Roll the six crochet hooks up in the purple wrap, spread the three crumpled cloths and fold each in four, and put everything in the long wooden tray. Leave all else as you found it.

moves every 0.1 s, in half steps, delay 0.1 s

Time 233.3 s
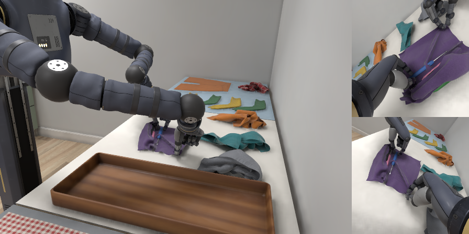C520 R505595432478597510533497594000t516541623i518555625m506545563r490543556l478542551e435533393 L489595483500600500401500517000t517463625i516442626m507456567r490459560l479460554e463537567

L504498520t498493497i501508497
L504498518
L501500513
L500500504t499495499
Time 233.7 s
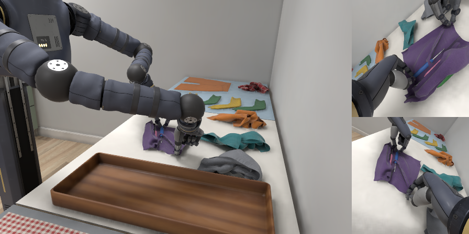C520 R505595432478597510533497594000t516541623i518554625m506545563r490543556l478542551e435533393 L490595486500600500401500517000t516460623i516444624m507456567r490459560l479460554e462535571

Li501505499
hold
hold
hold
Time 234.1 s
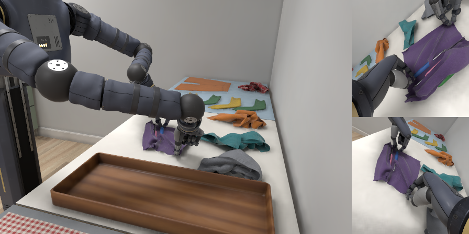C520 R505595432478597510533498594000t516541623i518554625m506545563r490543556l478542551e435533393 L490595486500600500401500517000t515459624i517445625m507457567r490459560l479460554e462535571

hold
hold
hold
hold
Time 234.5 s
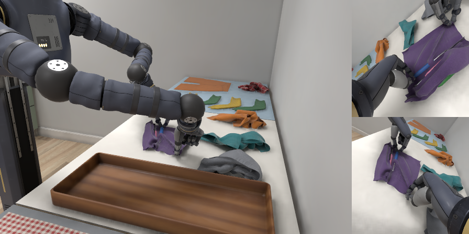C520 R505595432478597510533498594000t516541623i518554625m506545563r490543556l478542551e435533393 L490595486500600500401500517000t515459624i517445625m507457567r490459560l479460554e462535571

hold
hold
hold
hold
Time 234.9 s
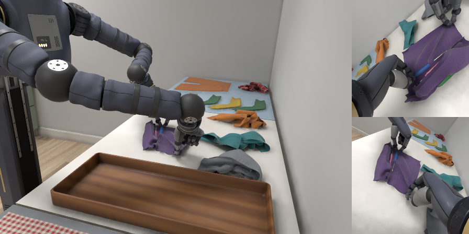C520 R505595432478597510533498594000t516541623i518554625m506545563r490543556l478542551e435533393 L490595486500600500401500517000t515459624i517445625m507457567r490459560l479460554e462535571

hold
L501502497500496500500t500497499
L500500496500492500500t500499500i500502500
L499500494499490498500t500501500i500499500
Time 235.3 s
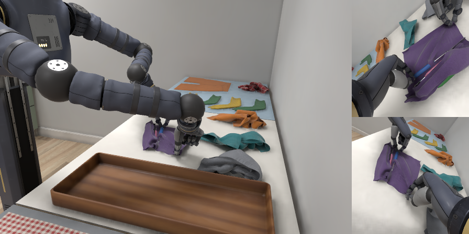C520 R505595432478597510533498594000t516541623i518554625m506545563r490543556l478542551e435533393 L490595486500600500401500514000t515460624i517445625m507457567r490459560l479460554e462536570

L499500494499490498500
L499502494499492498500t500502500i500498500
L500502496499492498500t500503500i499497500
L500502496t500507500i499494500m500500501r500500501l500500501
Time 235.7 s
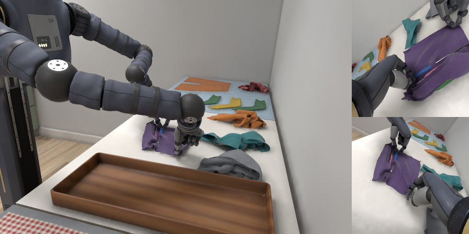C520 R505595432478597510533498594000t516541623i518554625m506545563r490543556l478542551e435533393 L490595484502600500400502507000t515462624i516443625m507457567r490459560l479460554e462538567

L500504496500498500500t500509500i499493500m500500502r500500502l500500502
L499506498t500508501i499495501m500499504r500500503
L499508498t500504501r499499503
Lm500500502r499500503l500500502
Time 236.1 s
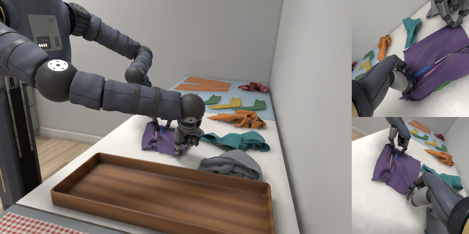C520 R505595432478597510533498594000t516541623i518554625m506545563r490543556l478542551e435533393 L490596484502600500400502506009t515470624i515437626m507456571r490459562l478460556e462539566

Lt500499500m499500502r500500502
Lt500494500i500505500m499501503r500501503l501501503
Li501506500
Lt500495500i501507500m500500502
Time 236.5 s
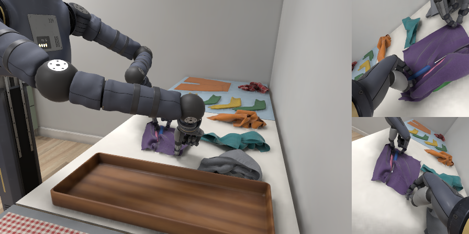C520 R505595432478597510533498594000t516541623i518554625m506545563r490543556l478542551e435533393 L490596484502600500400502506004t515467625i515440626m506457574r490460566l479461559e462539566

Lt500499499i500503499
Lt501492498i501509497m500500499r500500499
Lt501486496i502514495m500500497r500500497l500500498
Lt502483495i503517494
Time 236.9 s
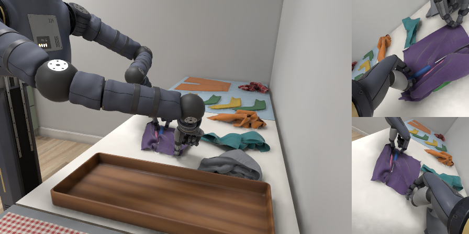C520 R505595432478597510533498594000t516541623i518554625m506545563r490543556l478542551e435533393 L490596484502600500400502506002t515466625i516442626m506456573r490460565l479461559e462539566

Lm500500497r500500497l501500497
Lm500500497r500500497
Lm500500497l501499498
Lm500500497r500500497l500500498
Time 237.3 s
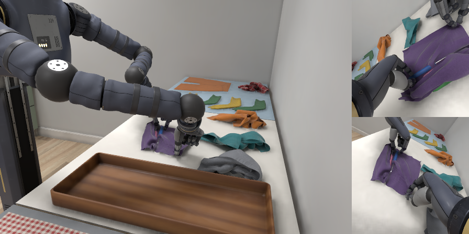C520 R505595432478597510533498594000t516541623i518554625m506545563r490543556l478542551e435533393 L490596484502600500400502506001t515466625i516443626m506456570r490460562l479461556e462539566

hold
Lm500500497r500500497l500500498
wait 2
Lm500500497r500499498l500499498
hold
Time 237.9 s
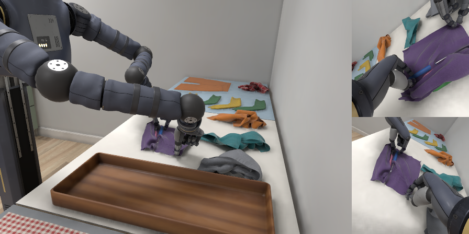C520 R505595432478597510533498594000t516541623i518554625m506545563r490543556l478542551e435533393 L490596484502600500400502506001t515466625i516443626m506456566r490460558l479460553e462539566

hold
R497500497 L501500506m500499498r500499499l500499499
R494500496 L500500511
R492500497 L499500513
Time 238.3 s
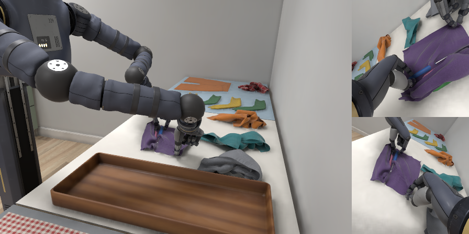C520 R504595431478597510533498594000t516541623i518554625m506545563r490543556l478542551e434533392 L490596485502600500400502506002t515466625i516443626m506455563r490458557l478459551e462538567

R492500497 L499500513r499499499
R494500496 L499500513
R494500496 L501500513
R494498496 L501500513
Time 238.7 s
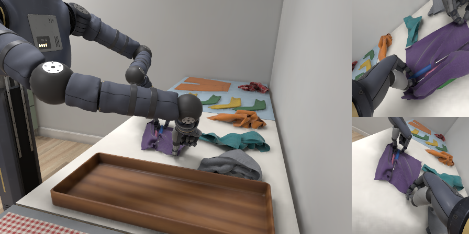C520 R503595431478597510533498594000t516541623i518555625m506545563r490543556l478542551e433534390 L490596488502600500400502506002t515466625i516443626m506455562r490458556l478458551e461538570

R494498496 L499500513
R494500496 L499500513e500490511
R494500496 L499500513
R496500495 L501500508
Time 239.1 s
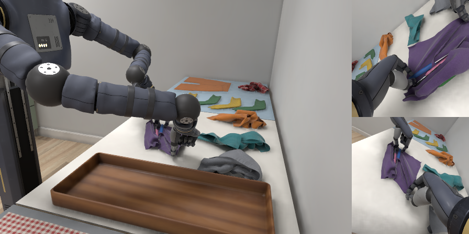C520 R502595430478597510533498594000t515541623i518555625m506545563r490543556l478542551e432535388 L490596490502600500400502506002t516466625i516443626m506455562r490458556l478458551e460536573

hold
L501500502
hold
hold
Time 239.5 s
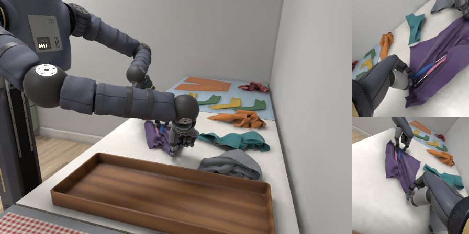C520 R501595430478597510533497594000t515541623i518555625m506545563r490543556l478542551e431535387 L490596491502600500400502506002t516466625i516443626m506455562r490458556l478458551e460536573

hold
hold
hold
hold
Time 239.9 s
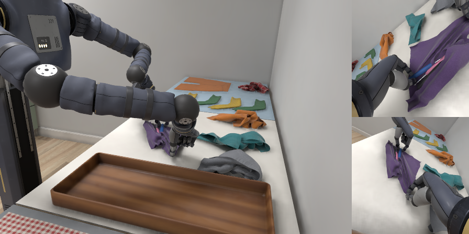C520 R501595430478597510533497594000t515541623i518555625m506545563r490543556l478542551e431535387 L490596491502600500400502506002t516466625i516443626m506455562r490458556l478458551e460536573

L500496500
L500494500
L500494500
L500494500
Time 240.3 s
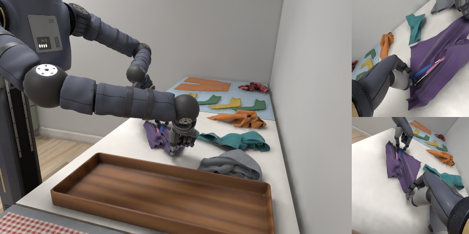C520 R501595430478597510533497594000t515541623i518555625m506545563r490543556l478542551e431535387 L490595491502600500400502506002t516466625i516443626m506455562r490458556l478458551e460536573

R498500496
R498500490
R499500487
R499500487
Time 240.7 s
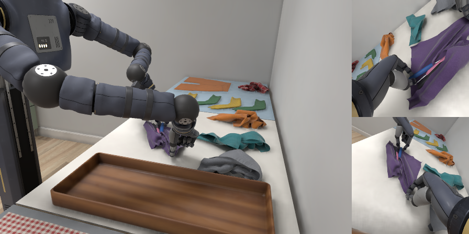C520 R501595429478597510533497594000t515541623i518555625m506545563r490543556l478542551e431535387 L490595491502600500400502506002t516466625i516443626m506455562r490458556l478458551e460535573

R499500487
R499500487
R498500486
R499500487
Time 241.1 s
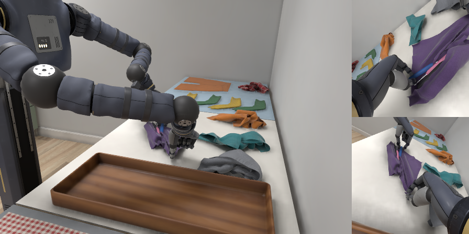C520 R501595426478597510533497594000t514541623i518555625m506545563r490543556l478542551e431535386 L490595491502600500400502506002t516466625i516443626m506455562r490458556l478458551e460535573

hold
R501498497
hold
R500500500
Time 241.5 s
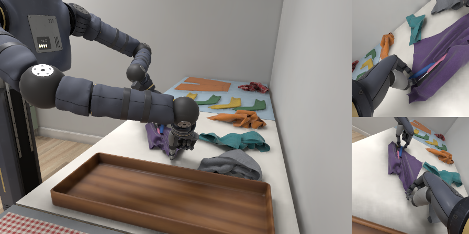C520 R501595425478597510533497594000t514541623i518555625m506545563r490543556l478542551e431534386 L490595491502600500400502506002t516466625i516443626m506455562r490458556l478458551e460535573

hold
hold
hold
hold
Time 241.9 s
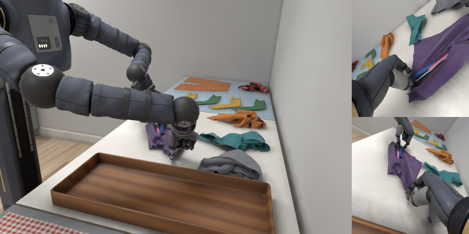C520 R501595425478597510533497594000t514541623i518555625m506545563r490543556l478542551e431535386 L490595491502600500400502506002t516466625i516443626m506455562r490458556l478458551e460535573

hold
hold
hold
L500498509
